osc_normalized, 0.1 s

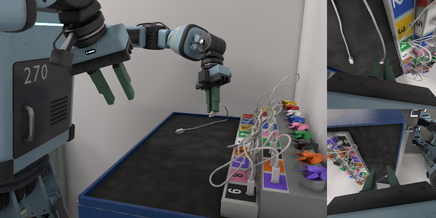R 363 -196 197, 22 45 -87, -96 -5 -27, 30. L 510 194 87, 10 -48 -87, 69 -59 41, 11. Base. Camera 575 -730 310, -22 94 -24, 97 23 0

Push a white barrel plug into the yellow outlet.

[0.000, 0.000, 0.000, 0.000, 0.000, 0.000, 0.46, 0.096, 0.008, 0.033, 0.143, -0.210, -0.123, 1.00, 0.000, 0.000, 0.000]
